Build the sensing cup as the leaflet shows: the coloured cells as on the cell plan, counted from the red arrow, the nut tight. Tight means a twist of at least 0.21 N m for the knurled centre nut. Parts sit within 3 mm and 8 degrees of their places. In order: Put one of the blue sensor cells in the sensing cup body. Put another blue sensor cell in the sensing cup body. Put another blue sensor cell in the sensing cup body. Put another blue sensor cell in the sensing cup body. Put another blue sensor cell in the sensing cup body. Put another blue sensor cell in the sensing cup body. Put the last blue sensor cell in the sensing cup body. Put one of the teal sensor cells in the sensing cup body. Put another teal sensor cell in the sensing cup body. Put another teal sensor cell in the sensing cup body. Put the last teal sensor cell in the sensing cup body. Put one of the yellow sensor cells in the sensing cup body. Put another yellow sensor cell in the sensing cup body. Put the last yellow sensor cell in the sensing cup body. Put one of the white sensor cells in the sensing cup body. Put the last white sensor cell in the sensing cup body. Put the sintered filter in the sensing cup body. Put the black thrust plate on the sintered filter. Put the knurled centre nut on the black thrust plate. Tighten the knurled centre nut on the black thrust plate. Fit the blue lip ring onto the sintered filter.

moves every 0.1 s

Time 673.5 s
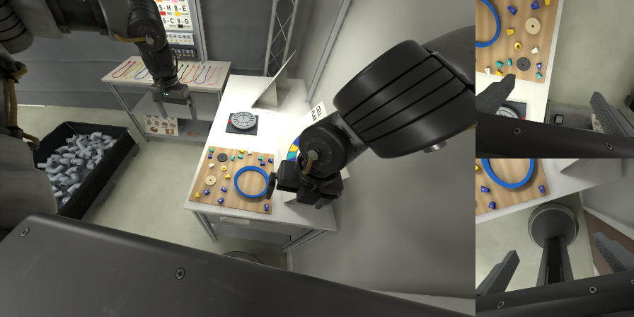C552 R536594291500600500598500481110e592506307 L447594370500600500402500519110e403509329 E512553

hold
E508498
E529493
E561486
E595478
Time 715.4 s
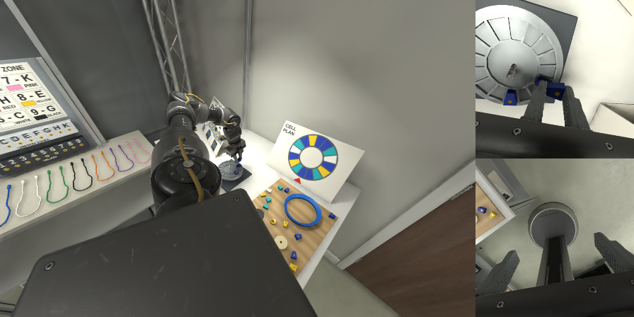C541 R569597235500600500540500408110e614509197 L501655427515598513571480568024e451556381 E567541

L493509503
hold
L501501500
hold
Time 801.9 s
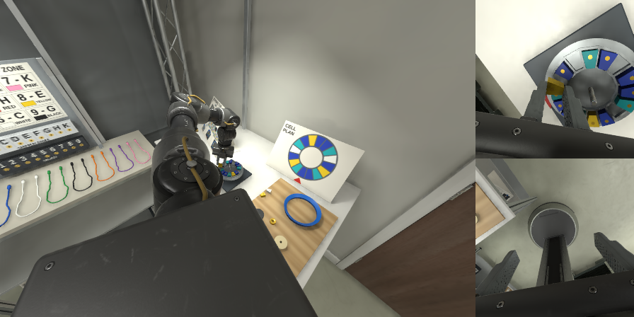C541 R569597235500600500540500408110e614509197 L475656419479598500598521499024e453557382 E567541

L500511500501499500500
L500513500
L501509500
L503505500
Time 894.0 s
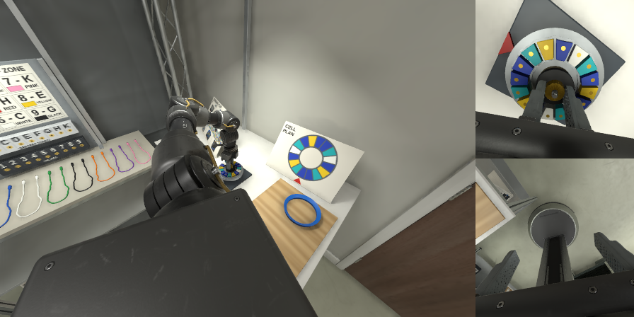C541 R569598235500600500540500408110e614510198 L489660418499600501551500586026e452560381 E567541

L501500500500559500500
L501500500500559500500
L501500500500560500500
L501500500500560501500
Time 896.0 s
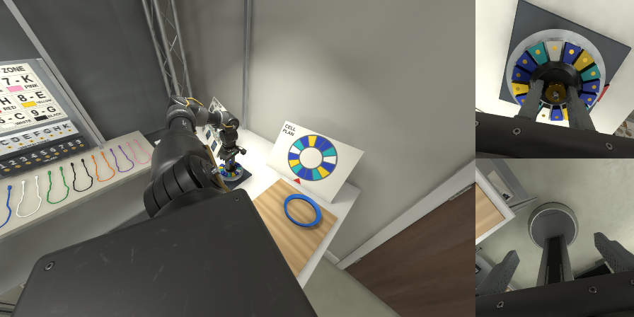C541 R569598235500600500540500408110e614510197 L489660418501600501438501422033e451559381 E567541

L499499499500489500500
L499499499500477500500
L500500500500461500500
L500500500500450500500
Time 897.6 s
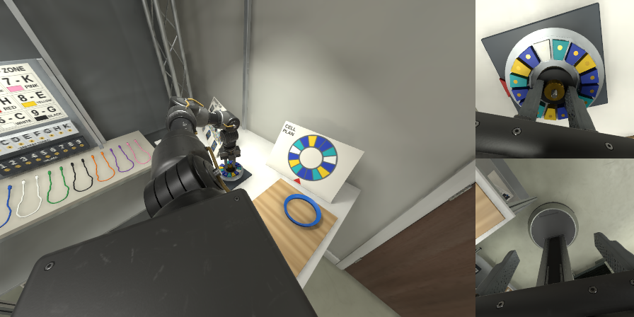C541 R569598235500600500540500408110e614510197 L489660418499600501596501527033e451560381 E567541

L500500500501441500500
L500500500500442499500
L500500499500442499500
L500500499500441499500
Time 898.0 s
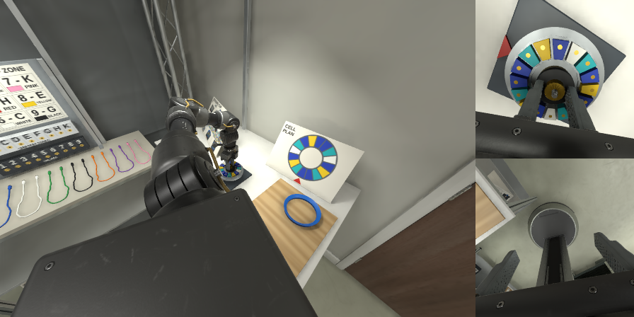C541 R569598235500600500540500408110e614510197 L489660418499600501541500591033e451560381 E567541

L500499500500441500500
L500500500500441500500
L500500500500441500500
L500500499500441499500
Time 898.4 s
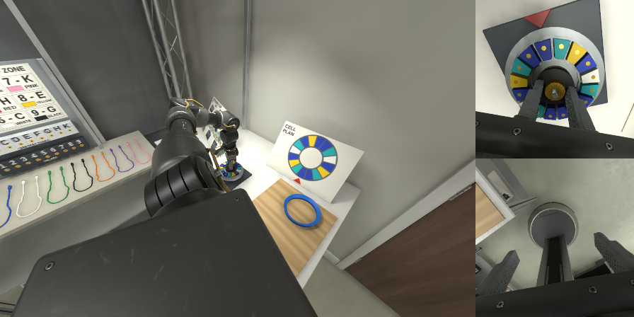C541 R569598235500600500540500408110e614510197 L489660418499600500464499593033e451561381 E567541

L500499499500441499500e500496502
L500499500500441499500
L501499500500441500500
L500500500500443500500
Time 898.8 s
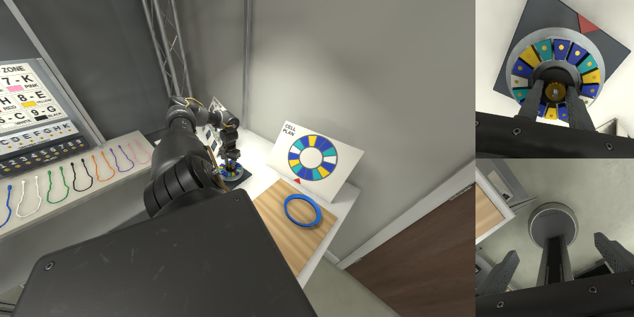C541 R569598235500600500540500408110e614510197 L489660418500600500408500540033e451559381 E567541

L500500500500452500500
L499500500500464499483
L500500500500480499500
hold
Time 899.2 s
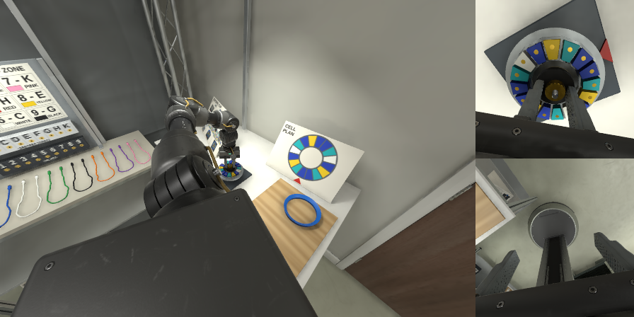C541 R569598235500600500540500408110e614510197 L489660418501600500401501490028e451559381 E567541

hold
hold
hold
L501499499500510500500
L501499499500522500500
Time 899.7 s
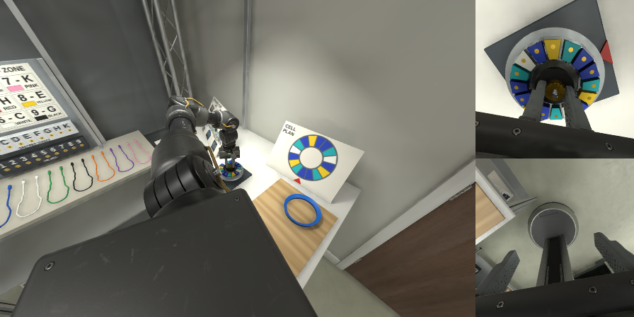C541 R569598235500600500540500408110e614510197 L489660418500600500400501492026e451559381 E567541

L501500499500538500500
L501500499500548501500
L501500499500555501500
L501500499500556501500
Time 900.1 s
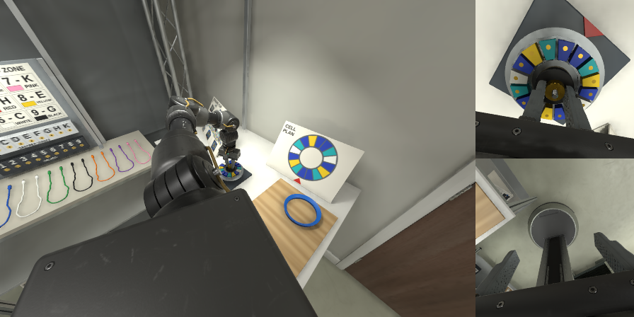C541 R569597235500600500540500408110e614510197 L489660418500600500408500539026e451560381 E567541

L501500499500557500500
L501500499500556500500
L501500499500556500500
L501500499500556501500
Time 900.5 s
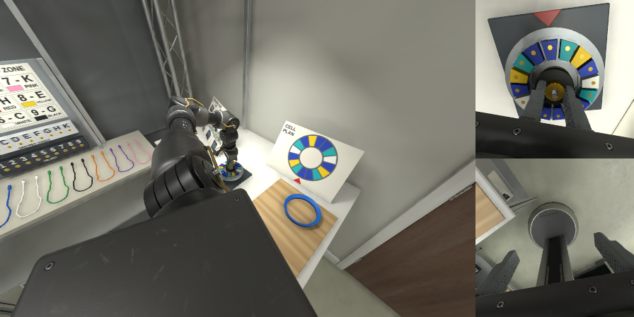C541 R569597235500600500540500408110e614510197 L489660418500600500468500595026e451560381 E567541

L501500499500556501500
L501500500500556500500
L501500500500556500500
L501500500500556500500
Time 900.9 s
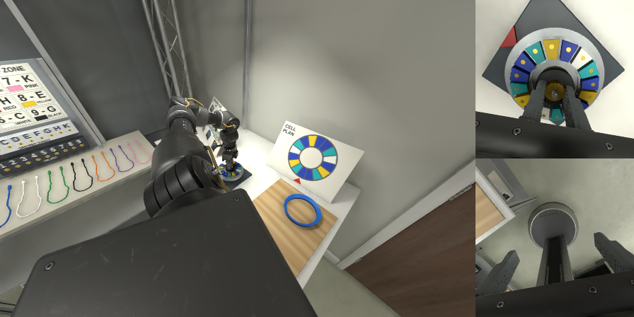C541 R569598235500600500540500408110e614510197 L489660418499600501540500592026e452560381 E567541

L500500500500556501500
L501500500500555500500
L501500500500546500500
L501500500500534500500
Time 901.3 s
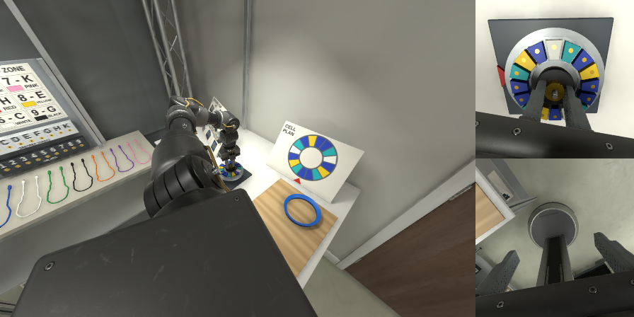C541 R569598235500600500540500408110e614510197 L489660418499600501587500550026e451559381 E567541

L501500500500519500500
hold
hold
hold
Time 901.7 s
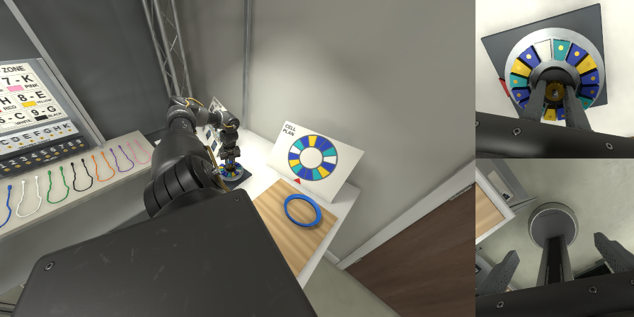C541 R569597235500600500540500408110e614510197 L489660418500600501596500528026e451559381 E567541

L501500500500504500500
L501500500500509500500
L501500500500511500500
L501500500500512500500
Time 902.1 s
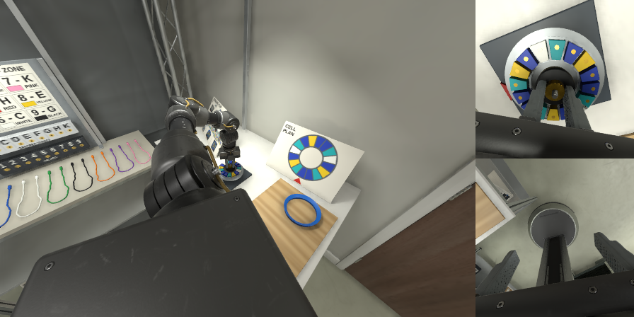C541 R569597235500600500540500408110e614510197 L489660418500600501598500519026e451559381 E567541

L501500500500512500500
L501500500500512500500
L501500500500511500500
L501500500500511500500
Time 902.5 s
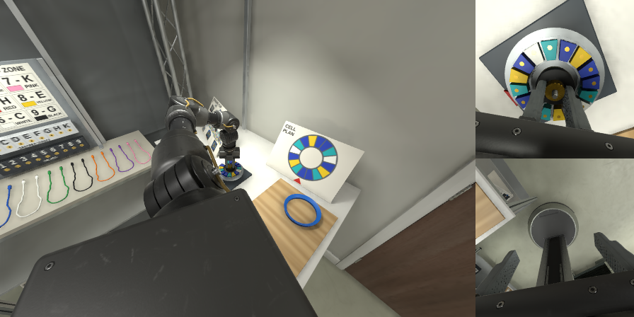C541 R569597235500600500540500408110e614510197 L489660418500600501600500501026e451559381 E567541

L501500500500511500500
L501500500500512500500
L501499500500512500500
L501499500500512500500
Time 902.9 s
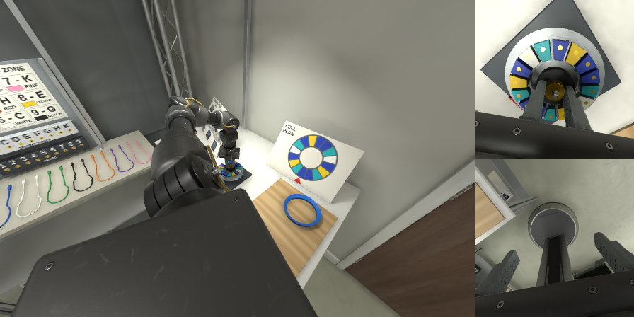C541 R569597235500600500540500408110e614510197 L489660418500600501599500485026e451559381 E567541

L501499500500511500500
L501499500501511500500
L501499500501511500500
L501499500500512500500
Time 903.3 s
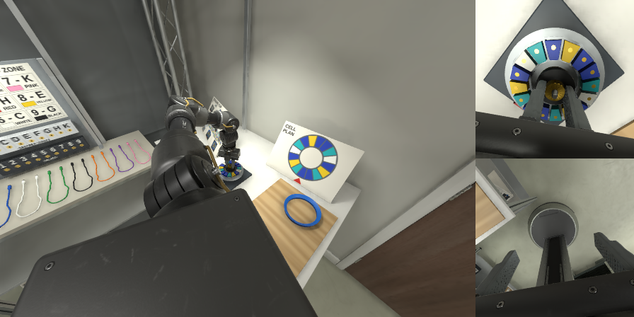C541 R569597235500600500540500408110e614510197 L489660418500600501596500471026e451559381 E567541

L501499500500512500500
L501499500500512500500
L501499500500512500500
L501499500500512500500
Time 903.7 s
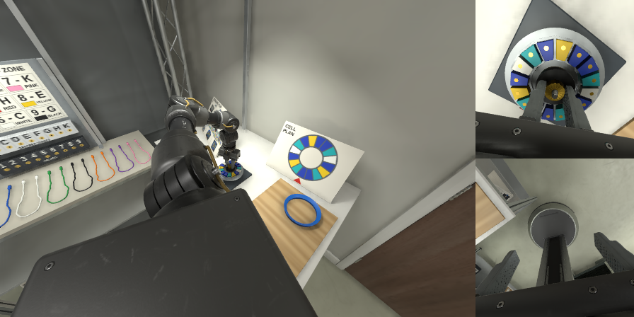C541 R569597235500600500540500408110e614510197 L489660418500600501590501455026e451559381 E567541

L501499500500511500500
L501499500500511500500
L501499500500512500500
L501499500500512500500
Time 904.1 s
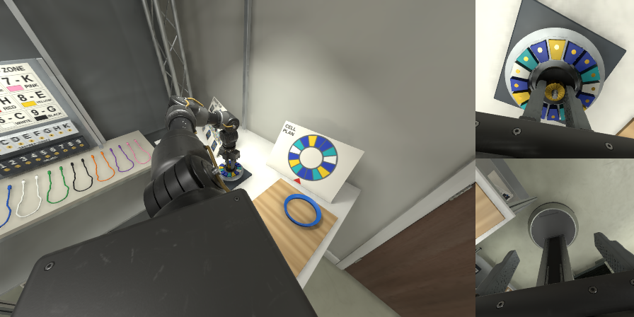C541 R569597235500600500540500408110e614510197 L489660418500600501582501442026e451559381 E567541

L501499500501509500500
L501499500501506500500
L501499500500505500500
L501499500500505500500
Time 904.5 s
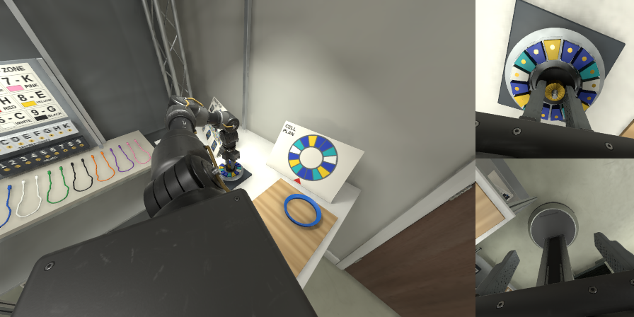C541 R569597235500600500540500408110e614510197 L489660418500600501577501436026e451559381 E567541

L501499500500504500500
L501499500500504500500
L500500500500500500500
hold
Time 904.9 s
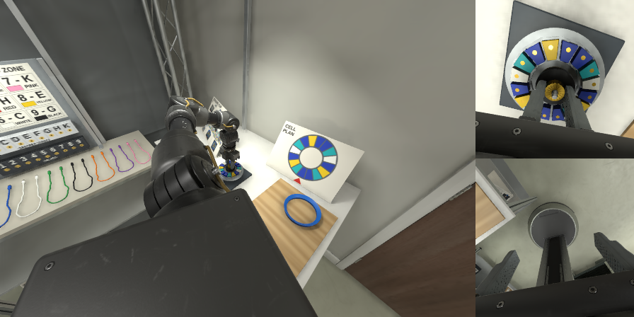C541 R569597235500600500540500408110e614510197 L489660418500600501575501434026e451559381 E567541

hold
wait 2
L500500499500500500510
hold
hold
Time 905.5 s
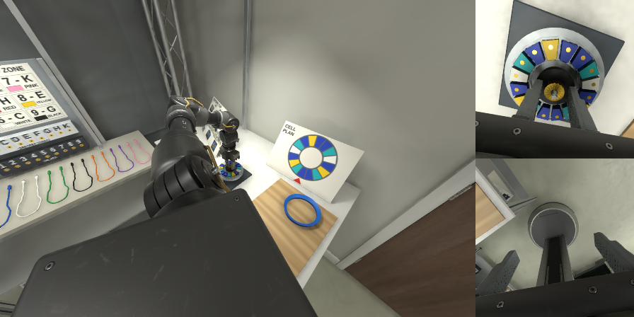C541 R569598235500600500540500408110e614510197 L489660418500600501575501434036e451559381 E567541

L500499500
hold
L501493499
L503483497500499499480
L516478486499496495500
